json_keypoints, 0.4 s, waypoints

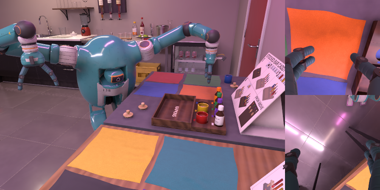R 328 -380 192, 0 0 -100, 0 100 0, 126, tips 0 -75 146, 12 74 147, -12 74 147. L 385 508 114, -4 3 -100, 81 -58 -5, 71, tips 0 45 145, 12 -44 146, -12 -43 147. Base. Camera 1298 -259 485, -86 33 -38, 37 93 -2
{"right": {"points": [328.3, -380.6, 312.4, 328.2, -453.4, 192.2, 328.4, -307.3, 192.5], "thumb": [0.0, -74.9, 145.6], "index": [11.5, 73.6, 146.7], "middle": [-11.5, 73.6, 146.7]}, "left": {"points": [389.0, 503.5, 234.1, 421.6, 481.3, 111.9, 347.5, 534.1, 116.5], "thumb": [0.0, 44.7, 145.4], "index": [11.5, -43.5, 146.3], "middle": [-11.5, -43.4, 146.6]}, "base": [0.0, 0.0, 0.000]}

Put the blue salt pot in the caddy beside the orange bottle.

{"right": {"points": [328.4, -380.4, 312.4, 328.2, -453.4, 192.3, 328.5, -307.3, 192.4]}, "left": {"points": [320.8, 645.8, 230.8, 357.9, 624.2, 109.7, 278.6, 670.6, 112.0], "thumb": [0.0, 45.0, 145.4], "index": [11.5, -44.4, 146.2], "middle": [-11.5, -43.8, 146.6]}}
